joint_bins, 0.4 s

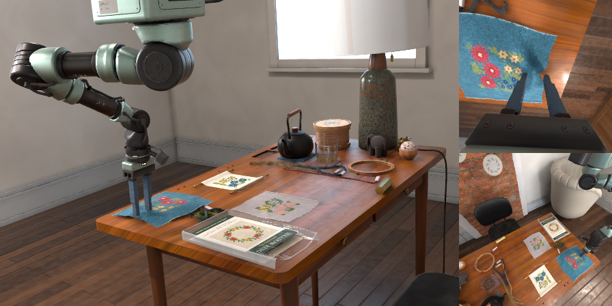R joints -117 95 125 123 -70 -59 -102, 197 284 768, 0 6 -100, -100 -3 0, 34. Torso joints 545. Camera -685 -755 1254, 75 61 -25, 62 -78 -8

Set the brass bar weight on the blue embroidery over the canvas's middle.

118 134 127 135 125 129 133 164 128
